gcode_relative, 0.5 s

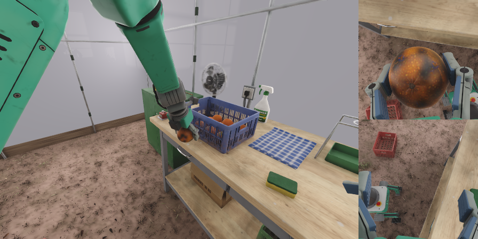R 388 -156 1126, 8 80 -59, 98 -16 -8, 116. L 566 237 1071, 45 -4 -89, -9 -100 0, 71. Base. Head 28 26. Camera 125 39 1373, 80 42 -44, 46 -89 0

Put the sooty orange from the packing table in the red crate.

T1 G91 G1 X0.1 Y0.1 Z-0.1
T2 G91 G1 X0.0 Y0.4 Z-0.1 A0.0 B0.0 C0.0 S67.0
M100 (base) -24.9 147.3 6.3
